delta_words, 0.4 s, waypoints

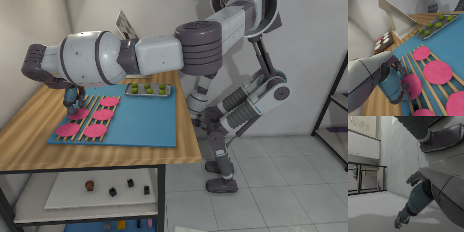R 403 1075 1569, 83 -1 56, 44 62 -65, 119, tips 21 -14 152, 30 130 154, 6 130 155. L -345 463 745, 0 100 0, 0 0 -100, 15, tips 24 -33 133, 26 -83 135, 8 -54 93. Base. Camera 1306, 2 54 84, 100 -3 0

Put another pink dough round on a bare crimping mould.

R right 0 tipaway 0t500500500i500500500m500500500 L down 10 tipaway 0 close 6t500495500i501505500m500500499 B500500500
